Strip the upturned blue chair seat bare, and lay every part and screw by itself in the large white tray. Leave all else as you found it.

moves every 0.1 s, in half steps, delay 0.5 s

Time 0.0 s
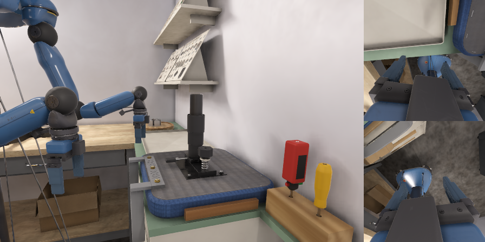C510 R420571386500600500499500400094e344537388 L446571503500600500499500400094e369532498

hold
R502492499501498493500 L499488498500500496500
R504482500501494484500 L501468497500502487500
R508466498502488478500 L494454489499504480500
R513446495505480475500 L484446477498504474500
R524438490507476474500 L471452461498506470500
R536440483508476476500 L459462447499506467500
R544444477506476477500 L452468439499506467500
R548448475507476474500 L449470436499506467500
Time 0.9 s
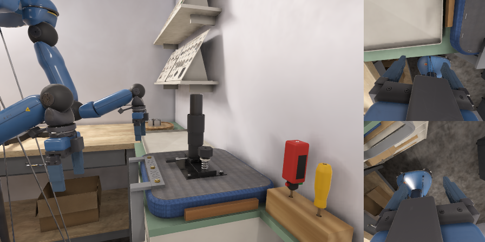C510 R421569386506600500501500400094e342537388 L447567503505600500499500400094e368533498

R548454475506478472500 L449474436497504468500
R546454476506480472500 L450474438497504468500
R538458482506482477500 L455476449497506472500
R531468486504486482500 L466480461498504479500
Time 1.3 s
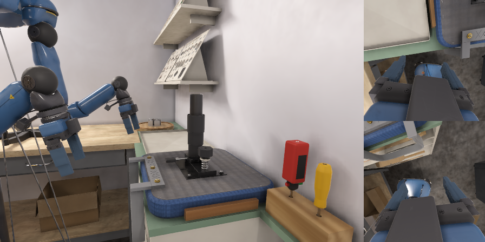C510 R427554383526596509521503402094e342537388 L439556493530595498494499400094e353536496

R520480492501490488500 L480488474498502488500
L493496490
R502500499
hold
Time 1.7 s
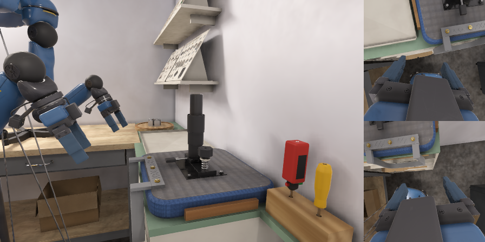C510 R438544378543588519538502407094e348537386 L428550479552585495490500400094e331537498

hold
B502500500
B506498501
B512497502
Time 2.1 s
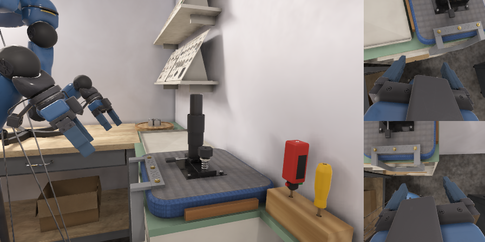C510 R441540376548585523543500410094e351536384 L424548475558581493489500401094e322535502

B518496502
B524494502
B528493503
B532492504
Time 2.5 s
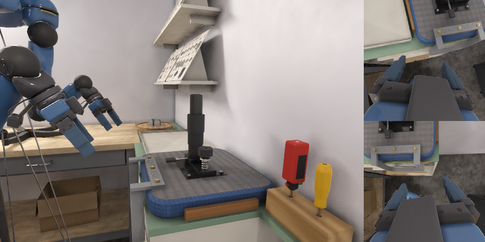C510 R441540376548585523543500410094e351536384 L424548475558581493489500401094e322535502

R502500499 B535491504
B537491504
B537491505
B537491505
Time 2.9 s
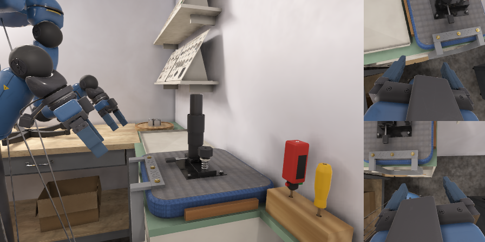C510 R451540375548585523544500410094e359536382 L433548474558581494490500401094e329535500

L500500500 B536491504
B535492504
B531493504
B527493503
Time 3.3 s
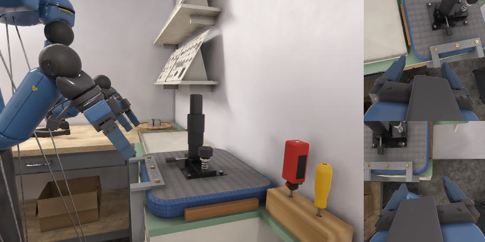C510 R468541372547585524545500411094e375536379 L449548471558581494491500400094e344535496

B523494502
B518496502
B511498502
B505499501
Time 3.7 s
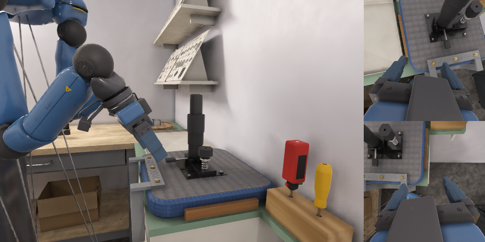C510 R485541370547585524546500411094e392536376 L464548469558581495492500400094e359535493

hold
hold
hold
hold
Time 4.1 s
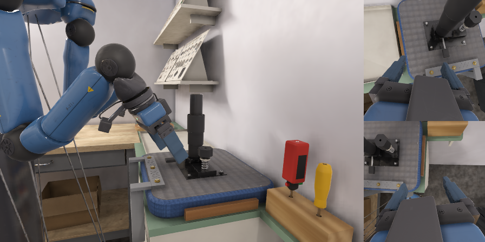C510 R495541369546585525547500412094e403536374 L474548467558581496493500400094e369535491

hold
hold
hold
hold
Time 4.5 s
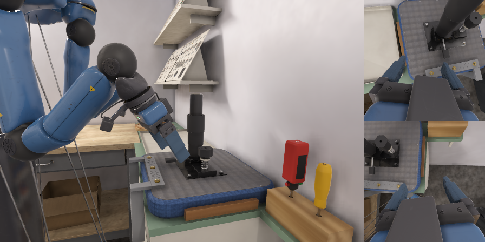C510 R495540369547585525547500412094e405536374 L473548468559581496493500400094e370535490

L511484487502494495494
L528470472501488488500
L542458460502484483500
L550450454503480480500
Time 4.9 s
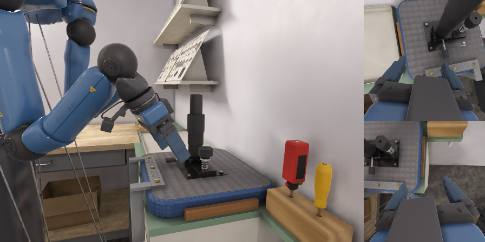C510 R495541369547585525547500412094e405536374 L474548468558581496493500400094e370535490

L554444447502478478500
L554442447501478477500
L554444452503478476500
L554452456502480478500
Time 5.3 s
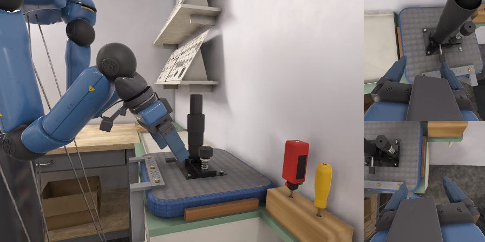C510 R495540369547585524547500412094e405536374 L478543464563577500499501400088e374536490

L559474469502484483500
L561494484501490488500
L551510498499496494500
L537518506
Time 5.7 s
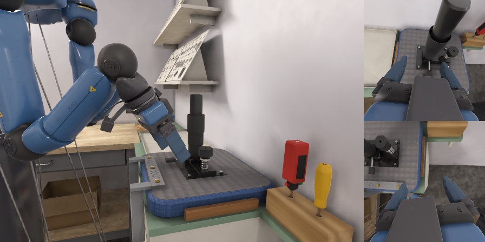C510 R495541369547585524547500412094e405536374 L490531452575565513517501401088e390537484

L519512506
hold
hold
hold
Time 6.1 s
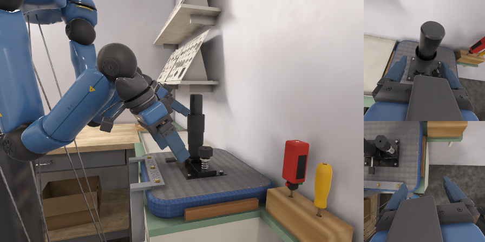C510 R495541369547585525547500412094e405536374 L501526446579557522527500404088e402536475

L515510503
L531522508
L537526510
L532522510
